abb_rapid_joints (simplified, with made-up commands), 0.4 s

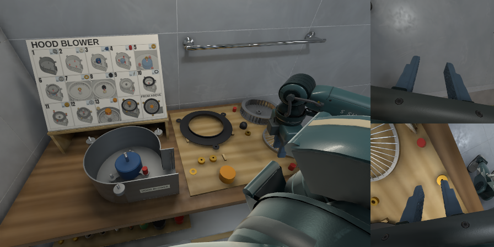R joints 100 123 -102 130 -102 98 -39, 176 -504 916, -11 -12 -99, -72 69 0, 29. L joints -11 31 -90 29 -66 16 -150, -144 375 396, -42 -10 -90, -75 59 29, 41. Torso joints 375. Base. Head -40 40. Camera 95 -54 1313, 59 -49 -64, -64 -77 0
T_ROB_R: MoveAbsJ [100.1,123.4,-101.9,130.4,-102.4,97.9,-39.2], v10, fine, tool0;
T_ROB_R: g_MoveTo 28.8;
T_ROB_L: MoveAbsJ [-10.7,30.5,-89.5,29.4,-66.1,16.1,-150.4], v10, fine, tool0;
T_ROB_L: g_MoveTo 41.0;
Set_torso [375.0];
Set_base [0.0,0.0,0.0];
Set_head [-39.6,39.9];

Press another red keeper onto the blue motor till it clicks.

T_ROB_R: MoveAbsJ [97.6,130.9,-104.1,122.6,-108.0,91.9,-53.4], v300, fine, tool0;
T_ROB_L: MoveAbsJ [-10.7,30.4,-89.4,29.2,-66.0,16.2,-150.6], v10, fine, tool0;
Set_base [-0.2,0.1,0.0];
